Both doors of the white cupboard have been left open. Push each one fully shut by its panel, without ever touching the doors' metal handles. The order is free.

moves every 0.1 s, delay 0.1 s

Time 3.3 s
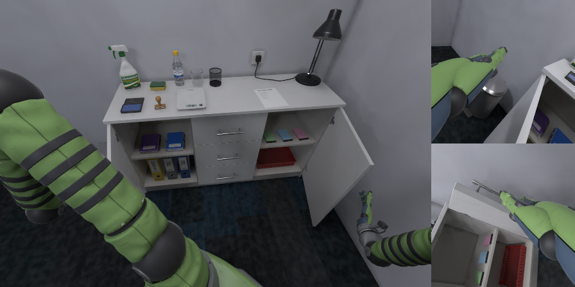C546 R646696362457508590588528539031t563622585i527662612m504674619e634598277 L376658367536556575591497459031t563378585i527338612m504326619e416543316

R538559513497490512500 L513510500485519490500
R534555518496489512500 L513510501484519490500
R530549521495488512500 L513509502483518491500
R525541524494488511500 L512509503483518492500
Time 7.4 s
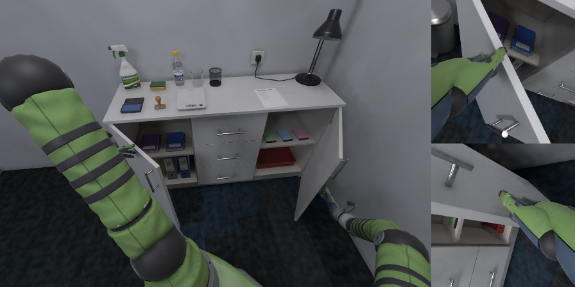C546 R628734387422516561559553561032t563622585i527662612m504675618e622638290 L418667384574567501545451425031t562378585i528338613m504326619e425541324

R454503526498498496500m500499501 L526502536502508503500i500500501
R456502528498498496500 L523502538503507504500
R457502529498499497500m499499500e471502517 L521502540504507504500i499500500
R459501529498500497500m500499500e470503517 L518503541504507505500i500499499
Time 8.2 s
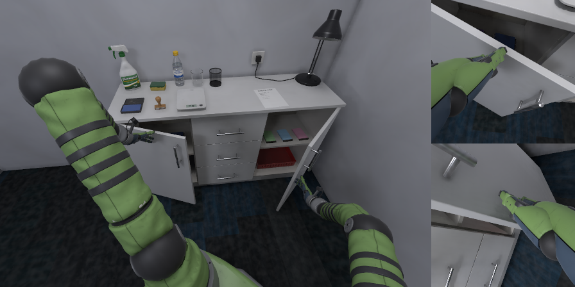C546 R602737403422524558561551561031t563622585i527662612m504673618e606639300 L431670408568573493536458416031t562378585i527337612m504326619e426546334

R479500520499502499500m500501500 L505504533504504504500
R481500518 L503503528504503503500
R483499516 L502502523504503503500
R484499516500502499500 L501502519504502503500
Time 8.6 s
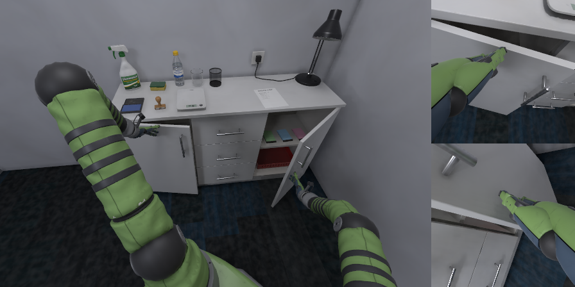C546 R595738410423526559562551559032t563622585i527662612m504674618e601641302 L433672419564576493533464413031t562378585i528337612m504326619e426551340

R485499516 L500502517503502503500i499500500
R484499516500502499500 L499502515503502503500e497509507
R485499516499502499500 L499502515e497510507
R485499516 L499502514503502502500
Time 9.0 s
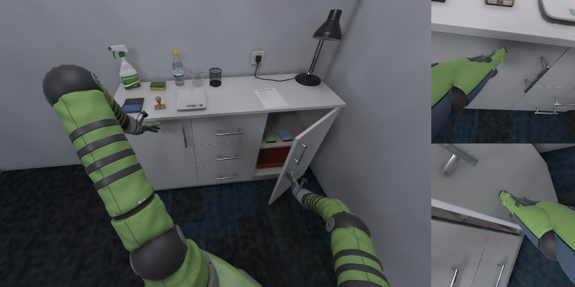C546 R590738415424527560564551558032t563622585i527663612m504674618e597643303 L433673425562578494532468411031t562378585i527337612m504326619e426553343

R486499515499502500500 L499501513503502502500
R490499511 L499500509
hold
L500499502
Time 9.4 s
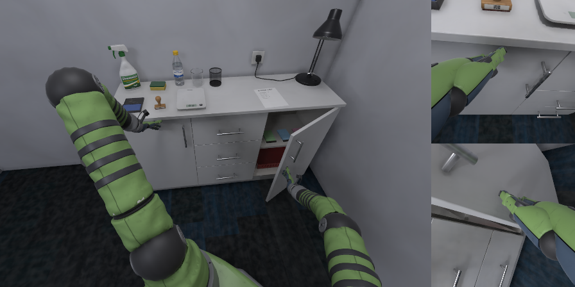C546 R586738420426527561565551556032t563622585i527663612m504674618e593646303 L432674429560580495531470410031t562378585i527337612m504326619e425555344

R499499500
Lm500504504
Lm500504503
R500498498 L501499498m500499498
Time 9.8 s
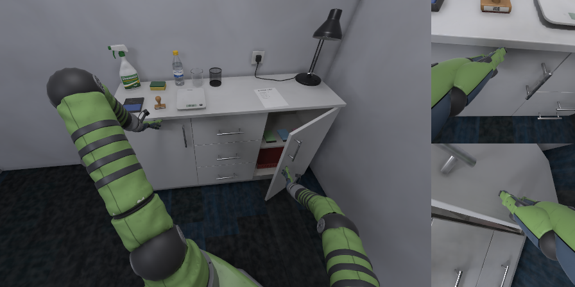C546 R585738421426527561565551556032t563622585i527662612m504674618e592647303 L432674430560580495531471409030t562378585i527337612m504328622e425556345

R502497493500501500500 L507501491499500500500
R504496486498501500500 L515503483497499500500
R508494473496503501500 L530505470495499500500
R511492462494504501500e514451504 L543506460494500500500
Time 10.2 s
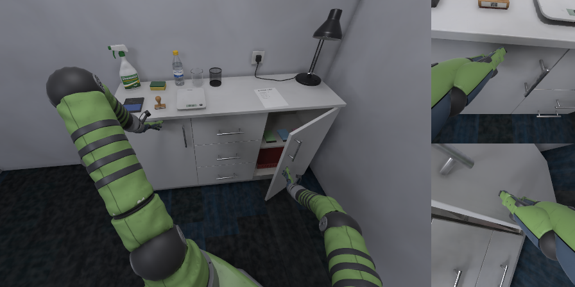C546 R586737419426528562566552555032t563622585i527662612m504674618e593644304 L435675427560580494531470410031t562378585i527337612m504326619e425555344

R513490454492504502500e515446503 L554505455494501500500
R515489450492504502500e514448501 L560503454494502500500
R515489449491504502500e514451498 L564501457495503500500
R516490448491504502500e512454496 L567498459496503500500
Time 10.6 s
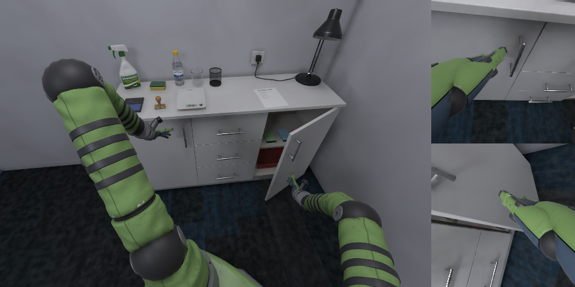C546 R590735406429531563567557547032t563622585i527662612m504674618e598629305 L451677414560579488531464412031t562378585i527337612m504326619e429549340

R516490448491504502500 L569495463497504500500
R516491449491504503500 L570492466498505500500e512487491
R514491455492504503500 L571490469499505500500
R513492461494503503500 L572488472500506500500
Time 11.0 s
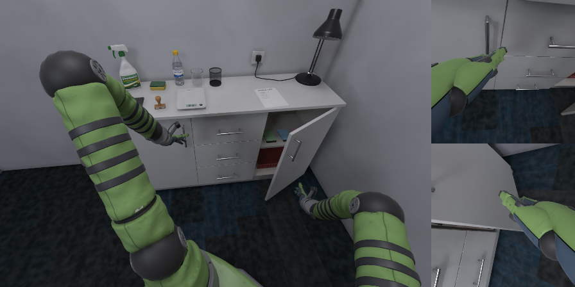C546 R595733390431536563568563538032t563622585i527662612m504674618e601615304 L472675404559579484527461412031t562378585i527337612m504326619e434544337

R509494471495502502500 L573486475500506500500
R507496479 L574485477501506500500
R504497488498501501500 L575484480502507500500
L575484482502507500500
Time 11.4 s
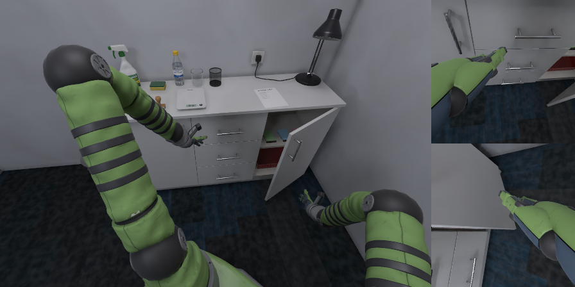C546 R598731381432538563568566533032t563622585i527662612m504674618e605608301 L494671396558579480522462410031t562378585i527337612m504326619e438541335

L575483485503507499500
L576481487503507499500
L576481489503507499500e526501513
L576480491503507499500
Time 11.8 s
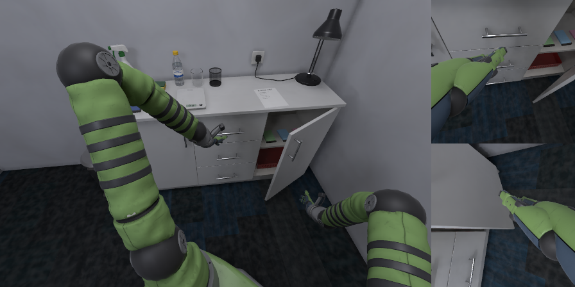C546 R599731380433538563568566532032t563622585i527662612m504674618e605607301 L517667392557579478515464408031t562378585i527337612m504326619e442541337

L576481493503507499500
L576481495504507499500
L576481497504507499500
L577481499504507499500
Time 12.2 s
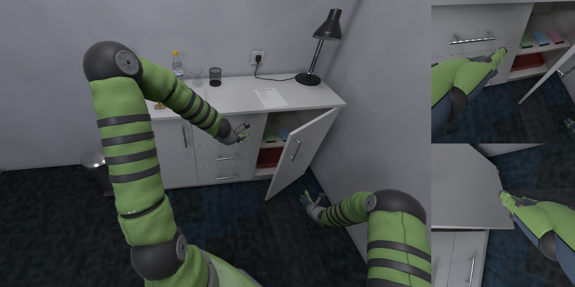C546 R599731381433538563568566532032t563622585i527662612m504674618e605607301 L540661390556580476508467406031t562378585i527337612m504326619e451542342

L577482501504507498500
L577483503504507498500
L577485505504506498500
L577486507504506498500
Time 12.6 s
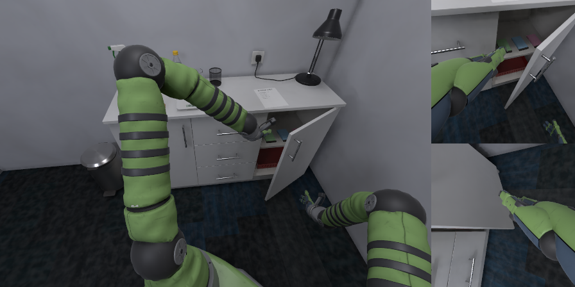C546 R599731380433538563568566532032t563622585i527662612m504674618e605607301 L564656391555580475500471404031t562378585i527337612m504326619e461546349

L577488509503505498500
L576490511503505497500
L576493513502504497500
L576495515502504497500e548537524
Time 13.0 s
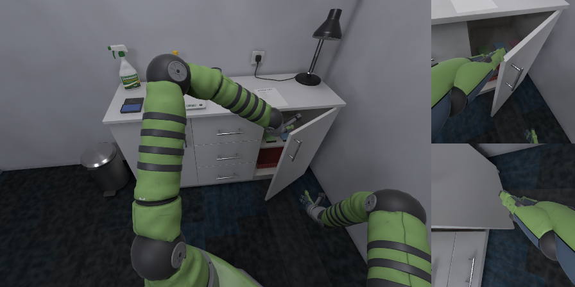C546 R598731380433538563568566532032t563622585i527662612m504674618e605607301 L587653395555580474494473404031t562378585i527337612m504326619e474553357

L575499517501503497500e550542523
L574504520500502497500e552547521
R499499499 L572511523499500497500e554552519
L570517525497498497500e556558516
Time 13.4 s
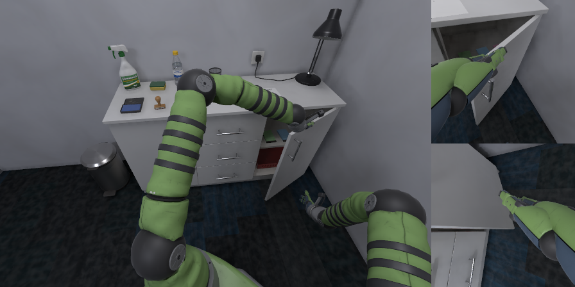C546 R598731380433538563568566532032t563622585i527662612m504674618e605607301 L611653400556578473489474404031t562378585i527337612m504326619e488565364

L565526528495496497500
L559534529494494497500
R500499499 L547538528493493497500
L536538524493493497500
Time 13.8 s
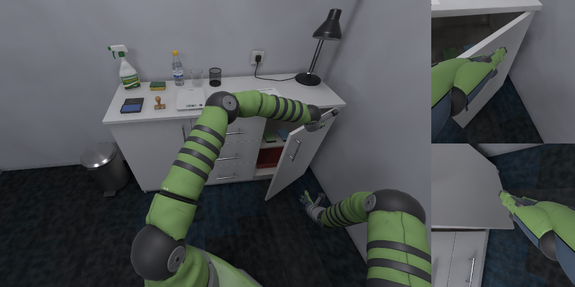C546 R598731380433538563568566532032t563622585i527662612m504674618e605607301 L631661409559575470492469405031t562378585i527337612m504326619e505583369

L523531519494493498500
L514524513496495499500
L507514507498496499500
hold
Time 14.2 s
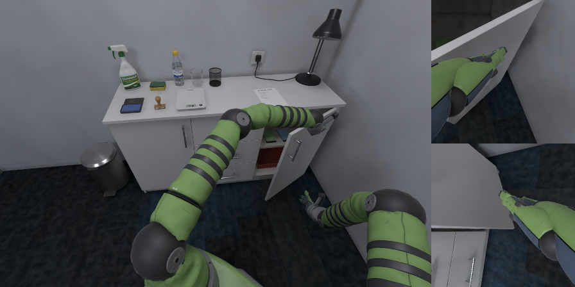C546 R598731380433538563568566532032t563622585i527662612m504674618e605607301 L639671414562572469497463407031t562378585i527337612m504326619e516599369

hold
hold
L500499500500500500500
hold
hold
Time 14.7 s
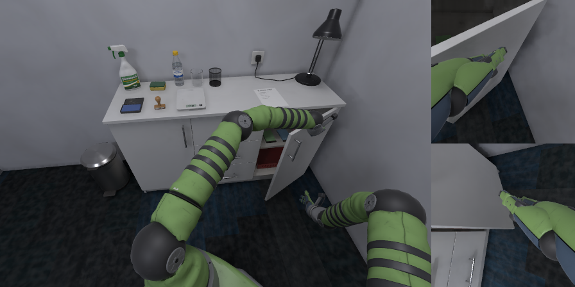C546 R598731380433538563568566532032t563622585i527662612m504674618e605607301 L639672415563572470498462407031t562378585i527337612m504326619e518600368

hold
L496498504
L493497508
L489497513
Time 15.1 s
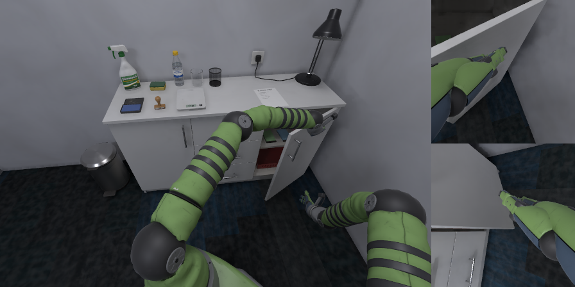C546 R598731380433538563568566532032t563622585i527662612m504674618e605607301 L639672416562572469498462407031t562378585i527337612m504326619e518601368

L488497515
L487498517501498500500
L487499520502496499500
L486501525503494499500e495506504
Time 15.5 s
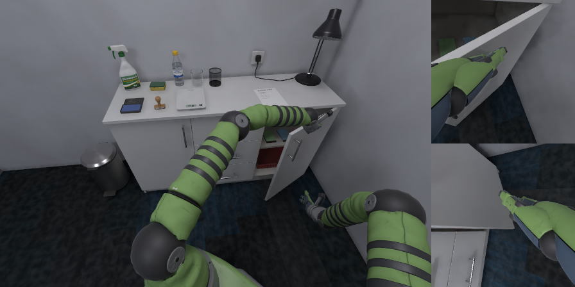C546 R598731380433538563568566532032t563622585i527662612m504674618e605607301 L636671421563572470499462407031t562378585i527337612m505327620e516601370

L483503532504492499500
L482505535505492498500
L482505535506492498500m499497497
L484505532507494498500
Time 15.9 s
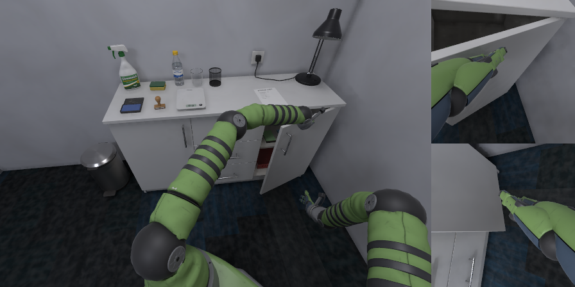C546 R598731380433538563568566532032t563622585i527662612m504674618e605607301 L631672431566572478505466406031t562378585i527337612m505327619e514602371

L486505528507495498500m499499499
L488505524506497498500m500501500
L490505521506498498500m500501501
L491504519505498498500
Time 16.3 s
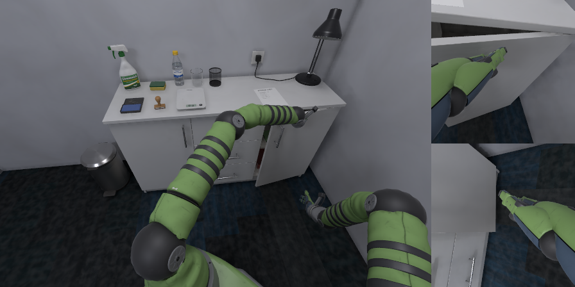C546 R598731380433538563568566532032t563622585i527662612m504674618e605607301 L627674440568572486509472404031t562378585i527337612m504326619e512603372

L492504517505498498500
L492503516505499498500
L492504516506499498500
L492504516506499498500
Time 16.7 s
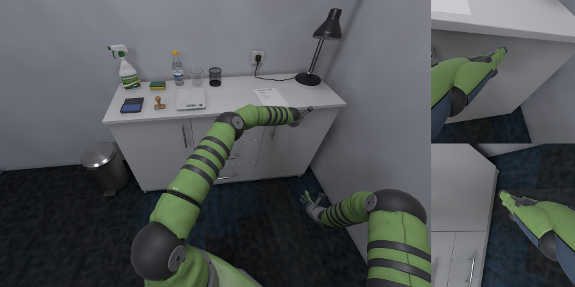C546 R598731380433538563568566532032t563622585i527662612m504674618e605607301 L624676446570571490510477403031t562378585i527337612m504326619e512604372

L492504515506499498500
L495502511
hold
hold
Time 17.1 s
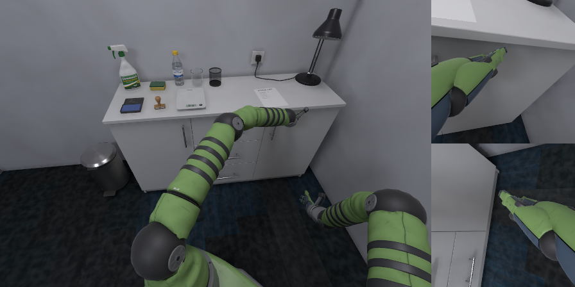C546 R598731380433538563568566532032t563622585i527662612m504674618e605607301 L622677451571570495510482402031t562378585i527337612m504326619e511605373

hold
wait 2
L497495487498500501500e493493502
L494490474495500502500
L491483458492500503500
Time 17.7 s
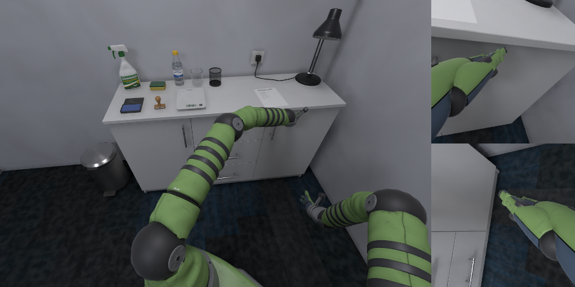C546 R598731380433538563568566532032t563622585i527662612m504674618e605607301 L622677451571570495511482402031t562378585i527337612m504326619e511606373

L489478447489500504500
L487477440488500505500
L487476438487501505500
L488479443488501505500
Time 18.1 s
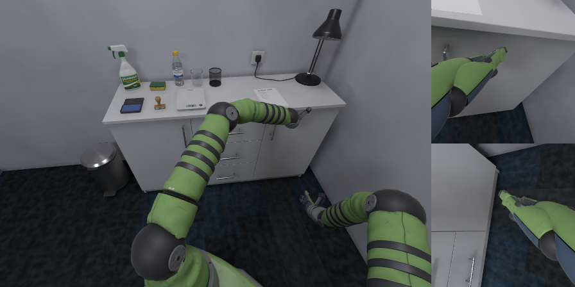C546 R598731380433538563567566532032t563622585i527662612m504674618e605607301 L619673437569571489512473404031t562378585i527337612m504326619e505593373

L490482452490501504500
L493488468493501503500
hold
hold
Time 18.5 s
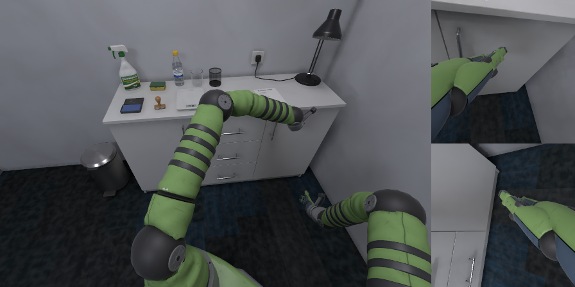C546 R598731380433538563567566532032t563622585i527662612m504674618e605607301 L616667421566573480513463408031t562378585i527337612m504326619e501582370

hold
hold
hold
hold
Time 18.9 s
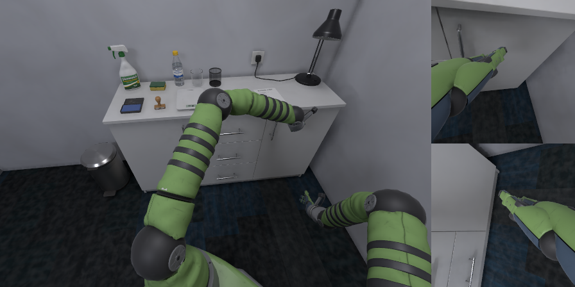C546 R598731380433538563568566532032t563622585i527662612m504674618e605607301 L616666420565573479513462408031t562378585i527337612m504326619e500582370

hold
hold
hold
hold
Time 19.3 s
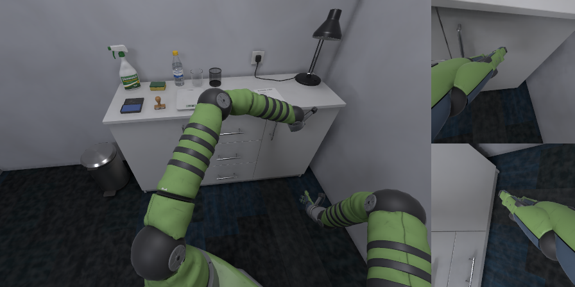C546 R598731380433538563568566532032t563622585i527662612m504674618e605607301 L616666420565573479512462408031t562378585i527337612m504326619e500582370

hold
hold
hold
hold
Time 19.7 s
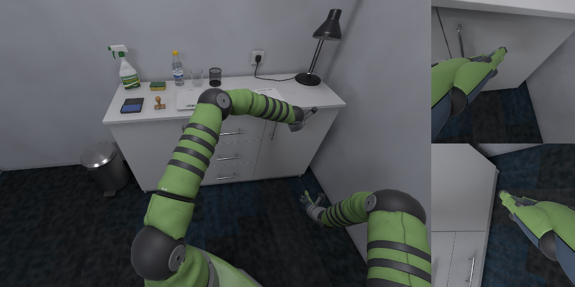C546 R598731380433538563568566532032t563622585i527662612m504674618e605607301 L616666420565573479512462408031t562378585i527337612m504326619e500582370

done
